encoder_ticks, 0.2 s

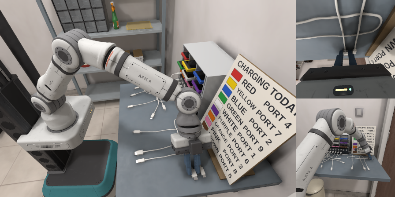R joints 21 40 74 -33 54 76, 676 -341 15, 8 -50 -86, 99 16 0, 15. Torso joints 321. Camera 559 -555 508, -3 75 -66, 100 0 -5
2287,2504,2888,1677,2664,2915,15,321

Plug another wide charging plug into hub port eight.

2287,2496,2881,1684,2675,2905,0,321
